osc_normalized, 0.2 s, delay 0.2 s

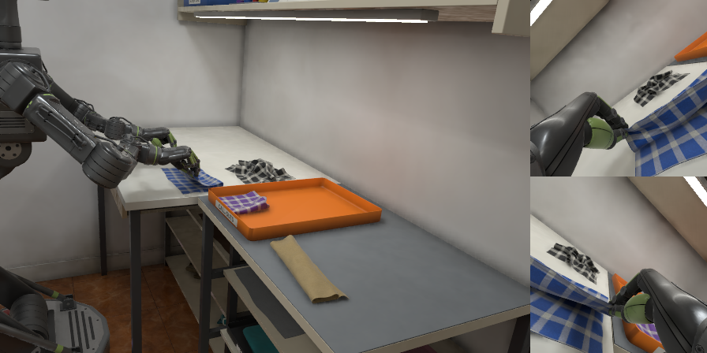R 522 -151 866, 63 -2 -78, 78 0 63, 0, tips 16 39 126, 23 48 125, 7 47 125, -10 43 56, -22 42 51. L 520 103 865, 62 -1 -78, -78 2 -62, 0, tips 17 -41 125, 23 -50 126, 7 -45 125, -10 -43 56, -22 -42 51. Base. Camera 93 -1503 1318, 43 85 -30, 90 -43 7

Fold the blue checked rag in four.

[-0.049, -0.002, -0.076, -0.005, -0.017, -0.001, 1.00, 0.000, 0.000, 0.000, 0.000, 0.000, 0.000, 0.000, 0.000, 0.000, 0.000, 0.000, 0.000, 0.000, 0.000, 0.000, -0.049, -0.004, -0.074, 0.000, -0.018, -0.001, 1.00, 0.000, 0.000, 0.000, 0.000, 0.000, 0.000, 0.000, 0.000, 0.000, 0.000, 0.000, 0.000, 0.000, 0.000, 0.000, 0.000, 0.000, 0.000]
